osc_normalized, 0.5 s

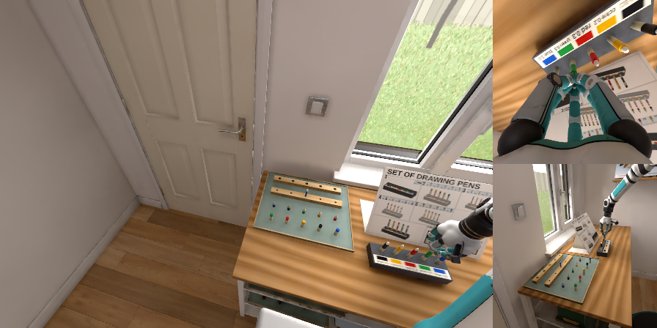R 529 -329 134, 10 1 -99, 98 15 10, 3, tips 0 -10 147, 8 -3 148, 5 7 147, -6 8 149, -10 -4 147. Base. Camera 22 208 845, 70 21 -68, 28 -96 0

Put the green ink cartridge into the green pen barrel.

[0.000, -0.002, -0.131, 0.000, 0.000, 0.000, 1.00, 0.000, 0.000, 0.000, 0.000, 0.000, 0.000, 0.000, 0.000, 0.000, 0.000, 0.000, 0.000, 0.000, 0.000, 0.000, 0.000, 0.000, 0.000]
